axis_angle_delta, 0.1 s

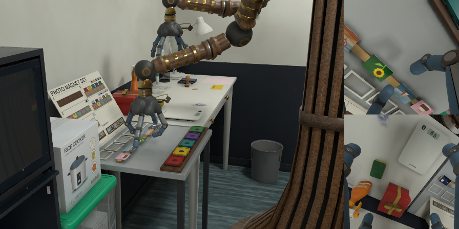R 745 -177 302, 0 0 -100, 0 100 0, 195, tips 0 -110 179, 109 0 179, 0 109 179, -109 0 179. L 561 303 46, -1 -1 -100, -94 -33 1, 48, tips 0 34 163, 146 0 158, 0 -34 164, -146 0 157. Base. Camera -343 1548 631, 50 -81 -30, -85 -53 0

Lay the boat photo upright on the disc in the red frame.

right position: 0.0 0.0 0.0
left position: 2.0 4.6 -0.3; rotation: 0.12 -0.12 -0.99 2.8; gripper: 4.8; thumb: 0.0 -0.1 0.0; index: 0.0 0.0 0.0; middle: 0.0 0.0 0.0; ring: 0.0 0.0 0.0
base: 0.0 0.0 0.0
